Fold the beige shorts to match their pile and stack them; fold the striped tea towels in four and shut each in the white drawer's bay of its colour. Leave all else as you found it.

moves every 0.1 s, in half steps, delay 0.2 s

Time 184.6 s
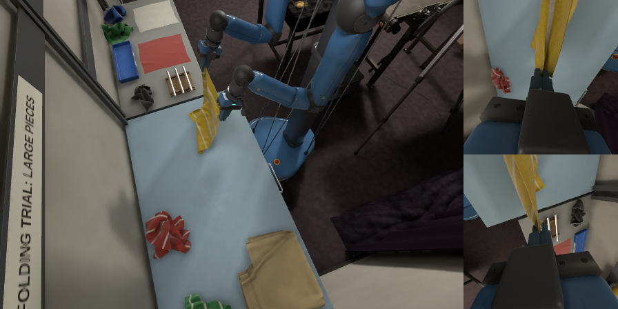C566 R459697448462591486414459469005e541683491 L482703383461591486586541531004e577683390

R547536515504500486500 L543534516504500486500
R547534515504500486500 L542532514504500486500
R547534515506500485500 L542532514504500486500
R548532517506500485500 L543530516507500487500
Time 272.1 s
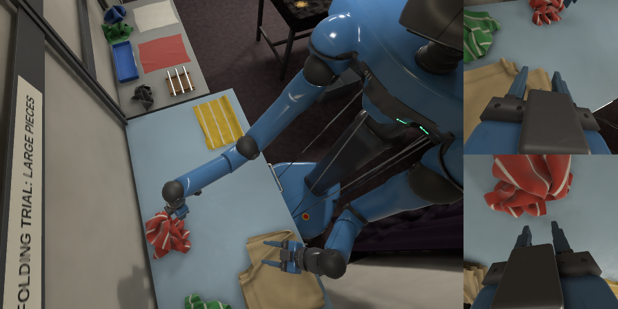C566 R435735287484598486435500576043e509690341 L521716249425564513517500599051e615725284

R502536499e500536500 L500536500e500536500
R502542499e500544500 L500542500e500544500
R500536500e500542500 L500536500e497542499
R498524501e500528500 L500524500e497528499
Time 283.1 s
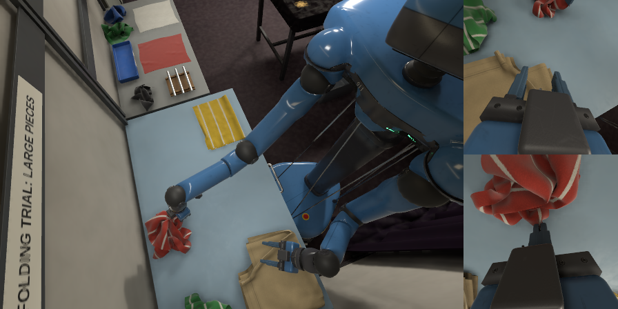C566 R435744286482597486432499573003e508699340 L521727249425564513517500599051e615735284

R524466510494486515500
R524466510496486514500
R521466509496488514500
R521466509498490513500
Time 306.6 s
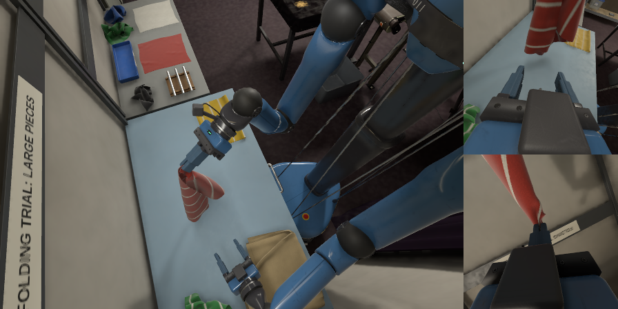C566 R464634300428540443550472418003e541676362 L487701253448543574582501558066e581667258

R499492510500512500500 L504510528507488505500
R499492510498512501500 L502510529507488505497
R498492508499512503500 L503510530508490507500
R496492509501512502500 L502510533508490507500
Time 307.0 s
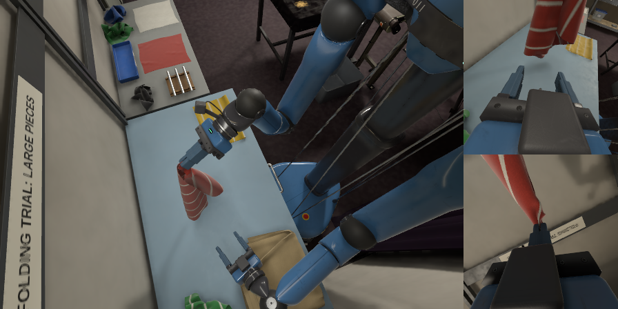C566 R463633301424539449543472414003e542676361 L488703259441537572577500564066e586672264

R497494511500512500500 L502510533507490505496
R499494510498512501500 L502510533506490506500
R498492508499512503500 L500508534506488506500
R498492508499512503500 L501508536506488506500
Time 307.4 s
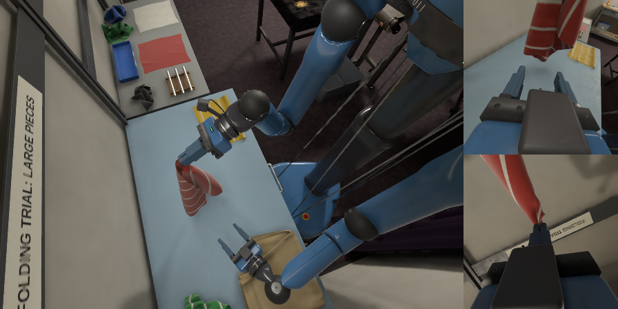C566 R462631303419538455536472411003e542676360 L488706266434530569572500569062e592676270

R499492510499512503500 L501508536506490506497
R499492510500512500500 L498508535506490506500
R496492509500512500500 L498508535504490507500
R496494509499510503500 L499508537504490507500
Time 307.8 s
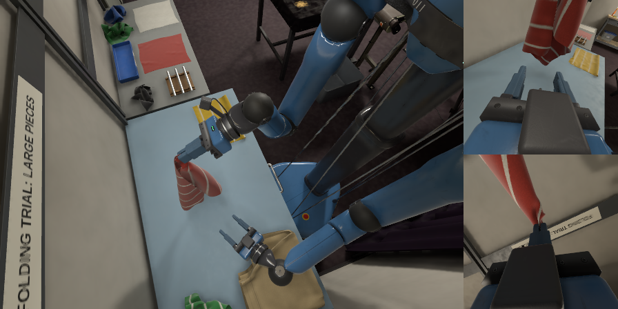C566 R462630305415536463528472408003e542676358 L488707274427524564566500575059e598679276

R498494508499510503500 L498506538505490504500
R498494508500510500500 L497506536505490504500
R498494508500510500500 L497506533503490505500
R499494507498510501500 L498504530503490505500
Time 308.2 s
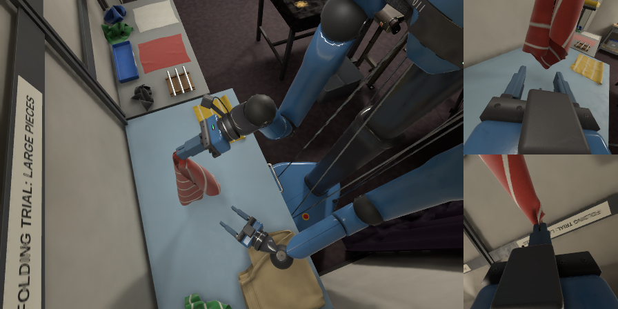C566 R461628308411535471520471406003e542675356 L487709283421518558559500581059e605681282

R498494505499508503500 L497504529503492505500
R498496505501508502500 L498504526503494505500
R498496505500506500500 L499504523502494504500
R499496503500506500500 L499502519503496501500
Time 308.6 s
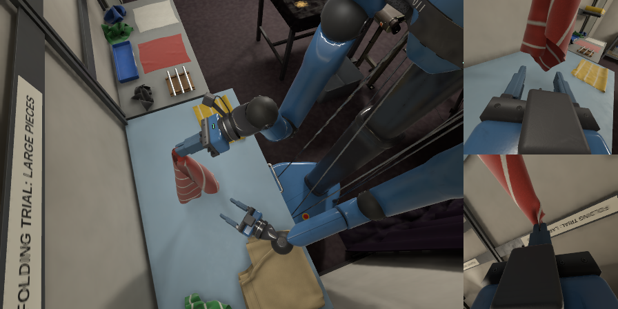C566 R460627309409534476514471405003e542674355 L486710289417514553554501584059e608681285

R499496503 L499500514503496501500
R499498503500502500500 L499502510501498502500
L501500506
hold
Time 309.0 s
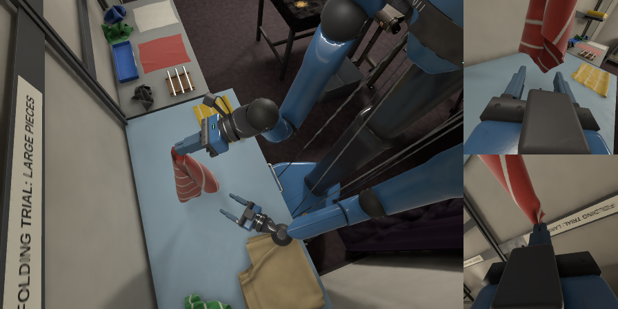C566 R460627310408534480510471405003e542674354 L486711293414512550551500586059e610682286

L501500502
hold
hold
hold
hold
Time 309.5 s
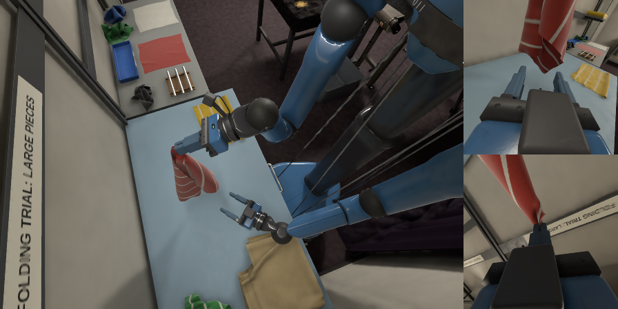C566 R460627310408534480510471405003e542674354 L486711294414511550551500586059e610682286

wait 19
L495500503
L488500504500498500496
L481498508
L476500511501500502495
L473500513
L473500513
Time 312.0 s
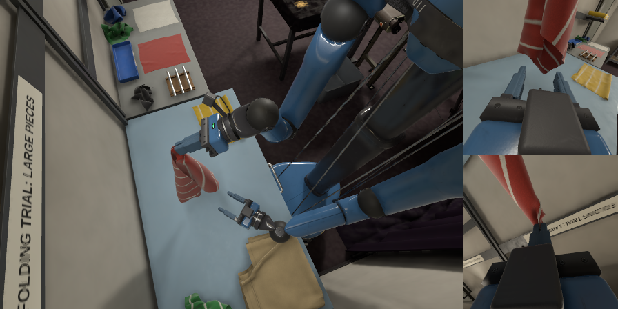C566 R460627310408534480510471405003e542674354 L483711295414511550550500587056e608681286

L473500513
L472500511500500500497
L472498511
L474500512
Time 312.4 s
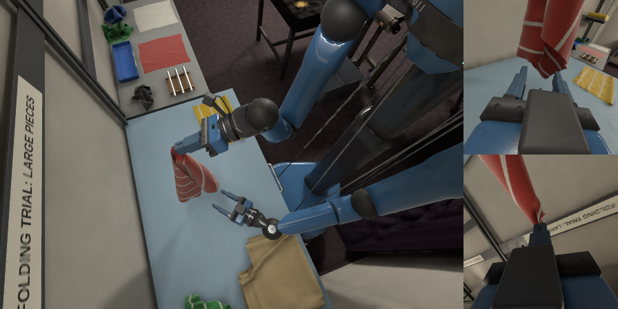C566 R460627310408534480510471405003e542674354 L477712298414510550550500587054e602680285

L474500512
L476502511
L482500510
L489500506
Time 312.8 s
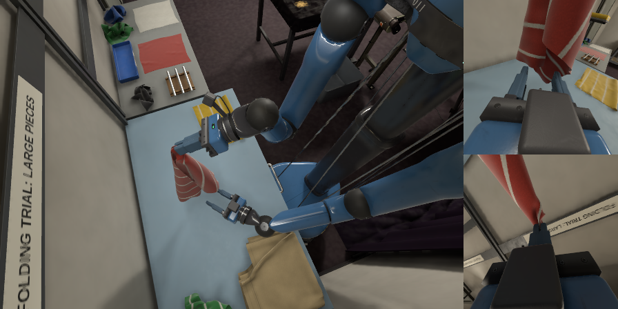C566 R460627310408534480510471405003e542674354 L470711300414510550550500587051e594678285

hold
hold
hold
L500498500
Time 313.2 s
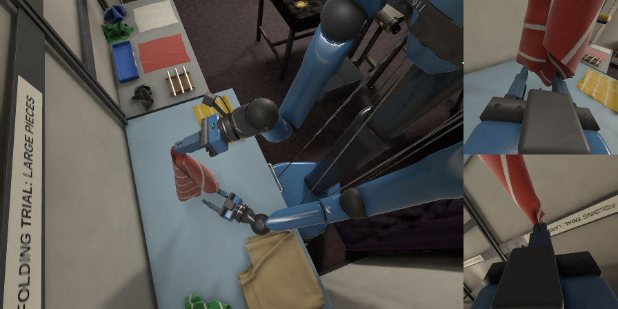C566 R460627310408534480510471405003e542674354 L468712301414510550550500587051e592678285

hold
L493500504
L488500507
L483498511
L478498514
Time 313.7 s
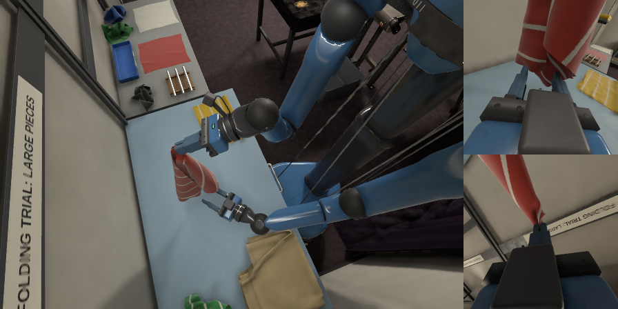C566 R460627310408534480510471405003e542674354 L467712302414510550550500587051e592678285

L476498518
L477500517
L479500516499498498500
L479498516
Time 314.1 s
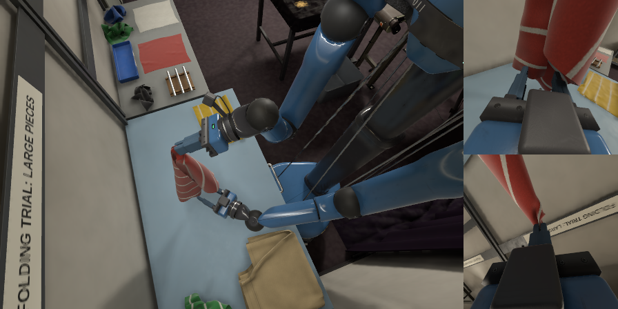C566 R460627310408534480510471405003e542674354 L462711305414510550550500587051e587676285

L483496514500500500500
L490498510
hold
L499500503
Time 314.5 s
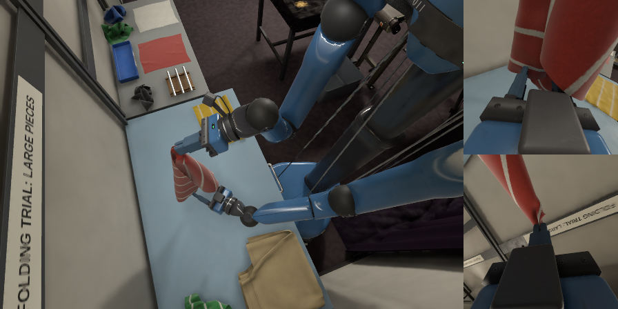C566 R460627310408534480510471405003e542674354 L458711308414510549550500587051e582674286

hold
L500500500
hold
hold
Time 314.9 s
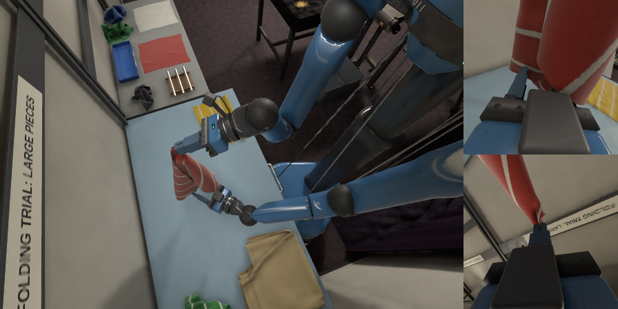C566 R460627310408534480510471405003e542674354 L457711309414511549550500587051e581673286

L501498502500500500493
L503498505500500500486
L504500507
L504500507500500500479
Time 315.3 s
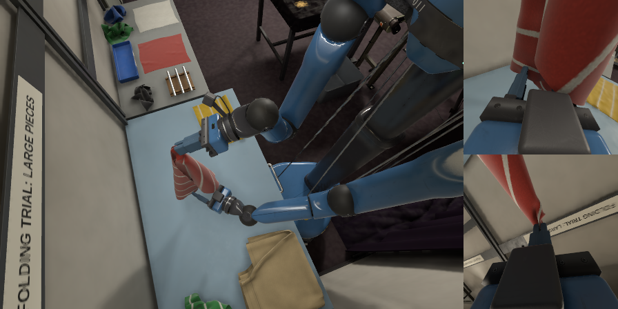C566 R460627310408534480510471405003e542674354 L458711309414511549550500587051e582673286

L503500505
L503500505500500500490
L503500505
L503498505500500500490
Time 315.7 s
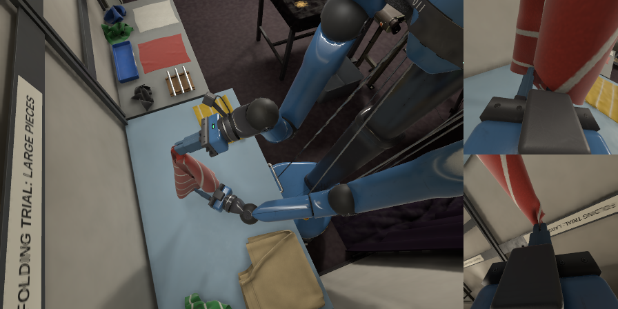C566 R460627310408534480510471405003e542674354 L458711310414511549550500587023e582674287

L504498507500500500490
hold
L502500504
L501500502500500500494
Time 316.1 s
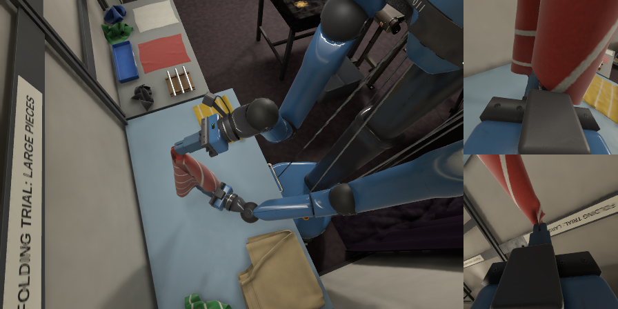C566 R460627310408534480510471405003e542674354 L459711312414511549550500587012e583674287

L501500502500500500494
L500498500500500500494
hold
L500500500
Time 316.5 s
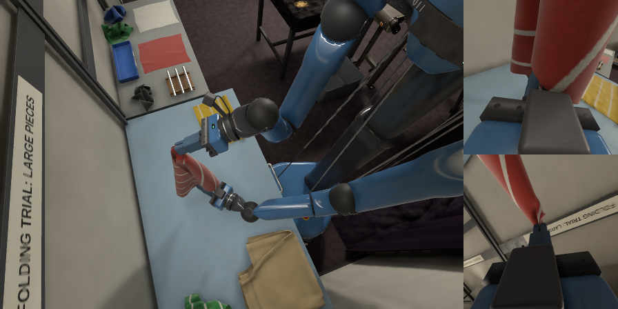C566 R460627310408534480510471405003e542674354 L459711312414511549550500587012e583674287

L500500500500500500495
L500500500500500500495
L500498500500500500495
hold
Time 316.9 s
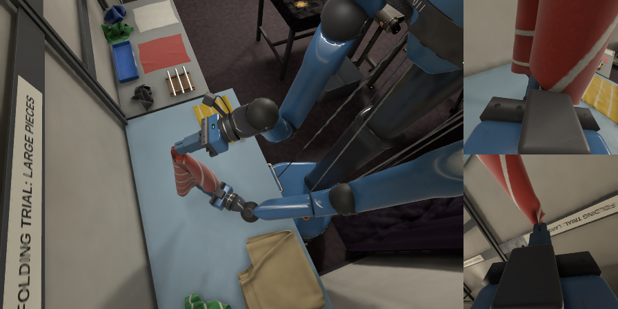C566 R460627310408534480510471405003e542674354 L459711312414511549550500587010e583674287

hold
hold
hold
hold
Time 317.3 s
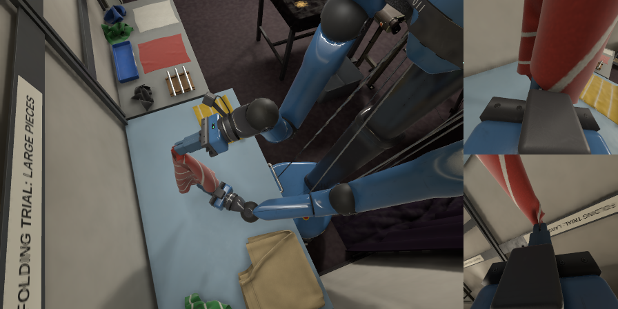C566 R460627310408534480510471405003e542674354 L459711312414511549550500587003e583674287

hold
hold
hold
hold
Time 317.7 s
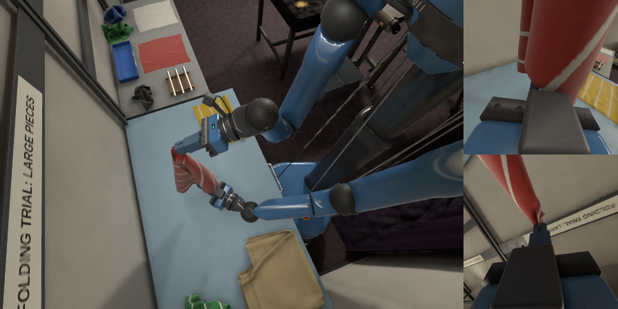C566 R460627310408534480510471405003e542674354 L459711312414511549550500587003e583674287

hold
hold
hold
hold
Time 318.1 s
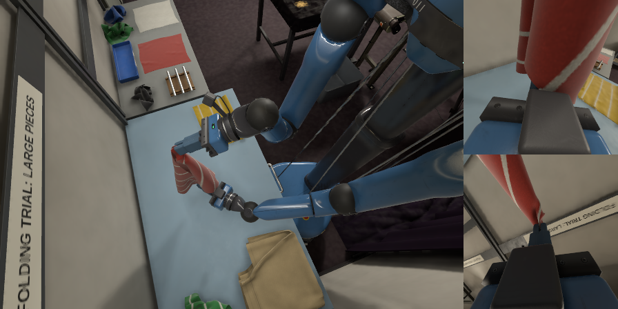C566 R460627310408534480510471405003e542674354 L459711312414511549550500587003e583674287

hold
hold
hold
hold
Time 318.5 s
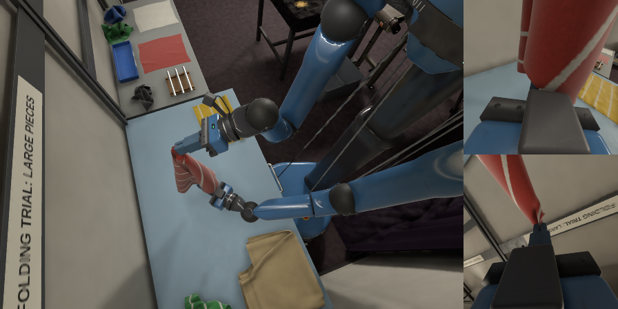C566 R460627310408534480510471405003e542674354 L459711312414511549550500587003e583674287

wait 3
L500500500
L499500498500498500500
L497498495500496500500
L496498493500496500500
L493500492499496498500
L491500491497494499505
L489498492497494499500
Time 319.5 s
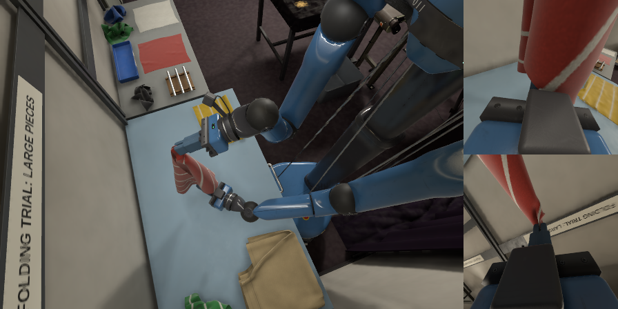C566 R460627310408534480510471405003e542674354 L458711311413511547548500588003e583674287

L490498494499494498509
L490498494499494498500
L490498494499494498507
L488498495499494498500
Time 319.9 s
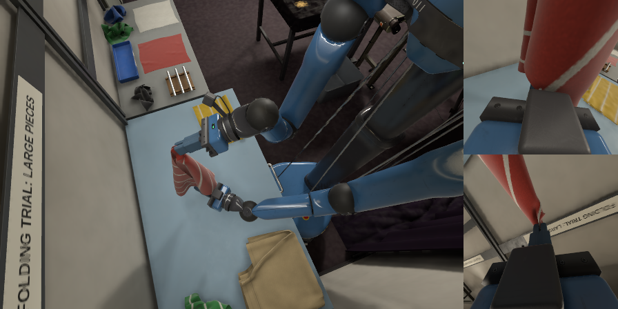C566 R460627310408534480510471405003e542674354 L456711309411513543544500590008e582674288

L486500496499494498500
L486500496499494498500
L485498497499496498500
L483498498499496498500
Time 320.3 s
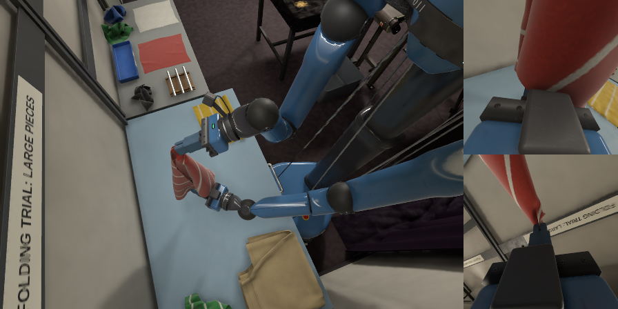C566 R460627310408534480510471405003e542674354 L453711308409514539540500592015e581673288

L484498500500494496500
L487498500
L487498500499496498500
L491500500
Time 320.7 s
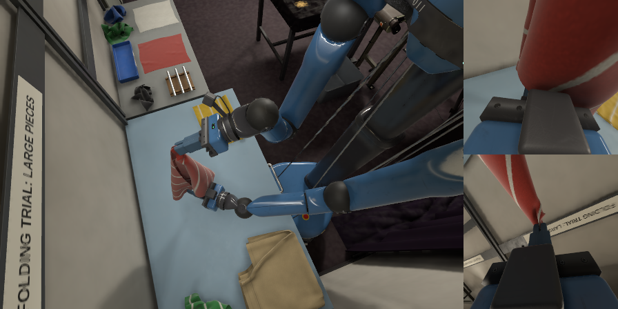C566 R460627310408534480510471405003e542674354 L450711307408516536536500593015e578672288

L496500500
hold
hold
hold
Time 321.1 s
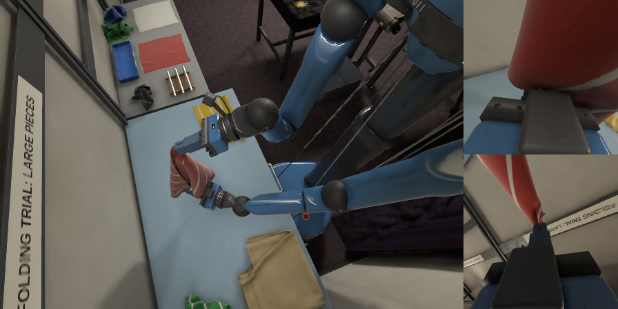C566 R460627310408534480510471405003e542674354 L447711307408517534535500594015e576670289

hold
L500500500
hold
hold
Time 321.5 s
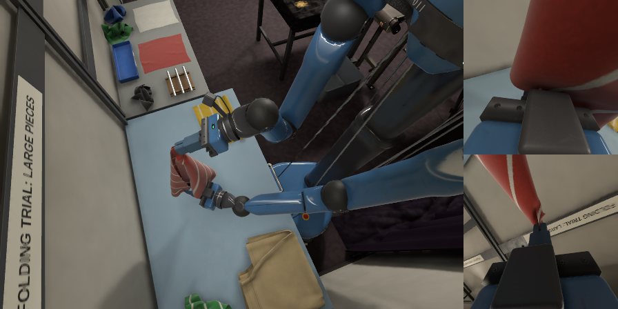C566 R460627310408534480510471405003e542674354 L447711307408517534535500594015e576670289

hold
hold
hold
hold
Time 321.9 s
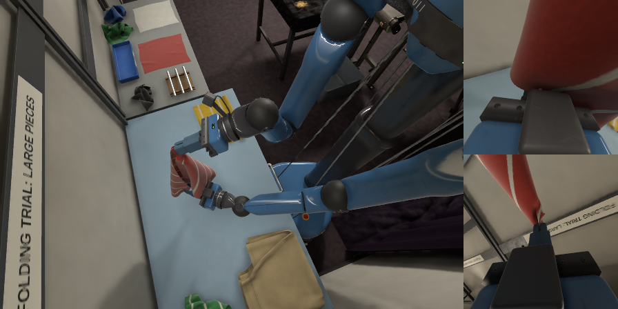C566 R460627310408534480510471405003e542674354 L447711307408517534535500594015e576670289

hold
hold
hold
hold
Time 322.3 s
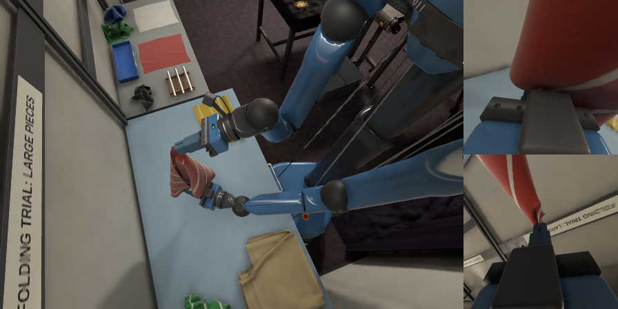C566 R460627310408534480510471405003e542674354 L447711307408517534535500594015e576670289

hold
hold
hold
hold
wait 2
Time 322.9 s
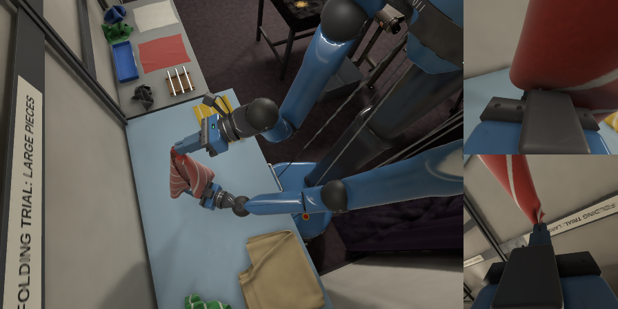C566 R460627310408534480510471405003e542674354 L447711307408517534535500594015e576670289

hold
hold
hold
L496500500
L489500501
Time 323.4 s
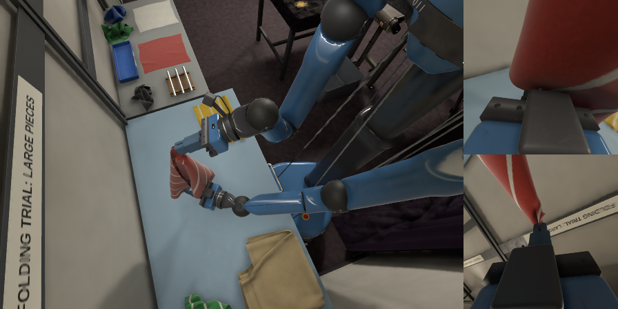C566 R460627310408534480510471405003e542674354 L447711307408517534535500594015e576670289

L487500500
L488502502
hold
hold
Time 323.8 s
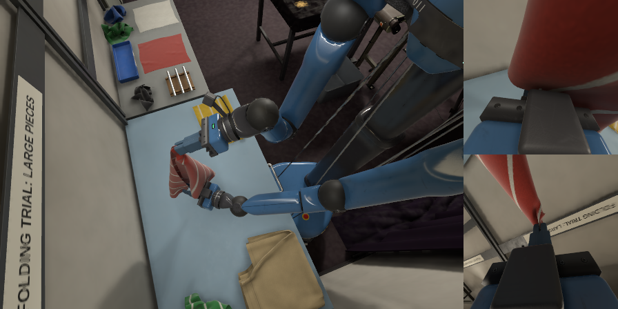C566 R460627310408534480510471405003e542674354 L445711307407517534534500594015e572668289

hold
hold
hold
hold
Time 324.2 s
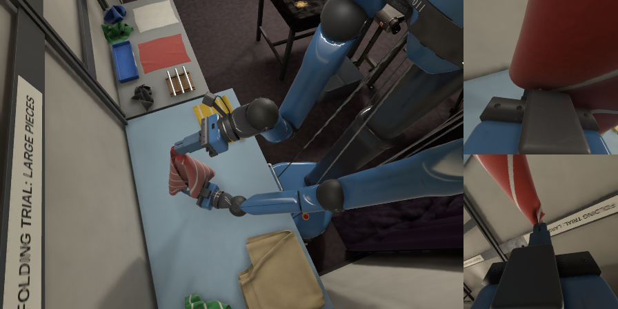C566 R460627310408534480510471405003e542674354 L444711307408517534535500594015e572668289

L500500500500500500492
L500500500500500500492
L500498500500500500492
hold
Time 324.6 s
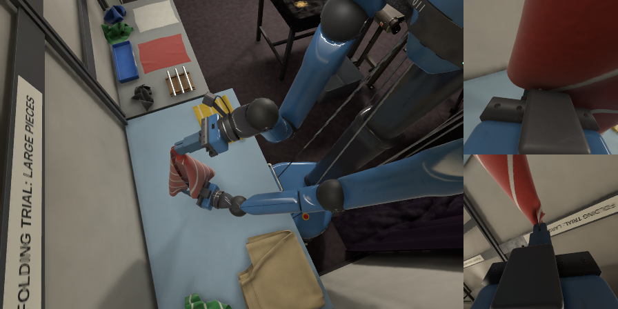C566 R460627310408534480510471405003e542674354 L444711307408517534535500594015e572668289

L500500500500500500495
hold
hold
hold
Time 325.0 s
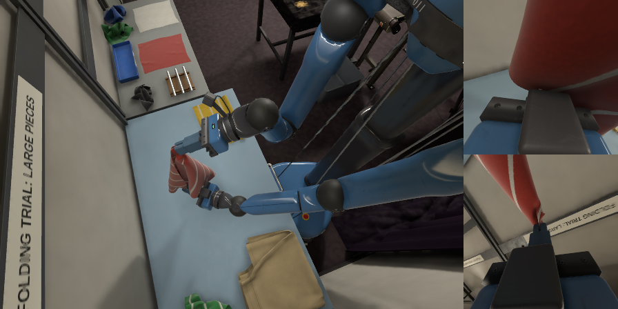C566 R460627310408534480510471405003e542674354 L444711307408517534535500594004e571668289

hold
hold
hold
hold
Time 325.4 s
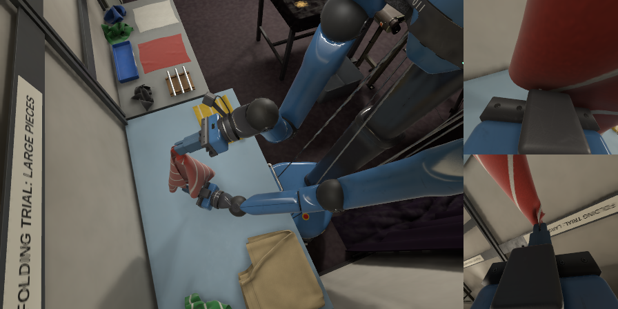C566 R460627310408534480510471405003e542674354 L444711307408517534535500594003e571668289

hold
hold
hold
hold
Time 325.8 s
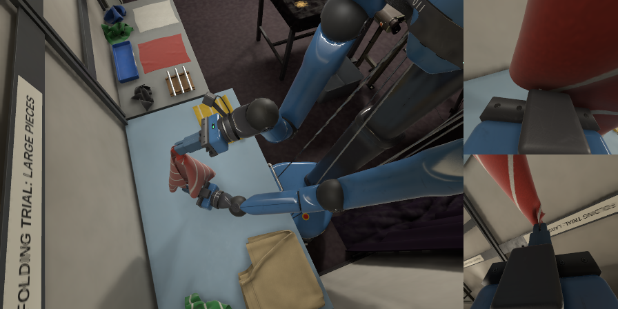C566 R460627310408534480510471405003e542674354 L444711307408517534535500594003e571668289

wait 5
B499499499
B494496493
R501498502 B485489482
L503496505 B476482470
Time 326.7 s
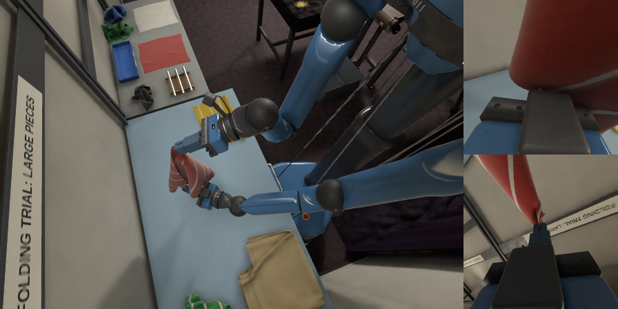C566 R460627310408534480510471405003e542674354 L444711308408517534535500594003e571668289

B469477463
B467476460
B469478462
B475483469
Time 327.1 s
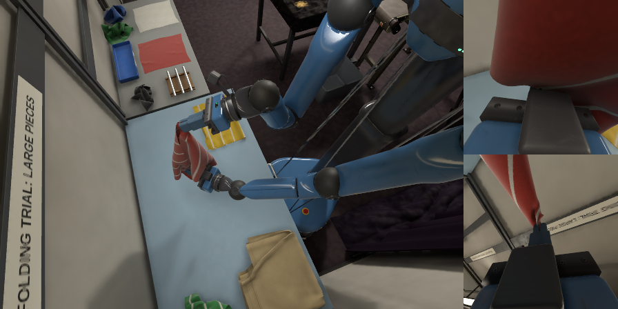C566 R462627332407535488502472404003e547674370 L446711331411517542542499591003e572668303

B484489481
hold
hold
hold
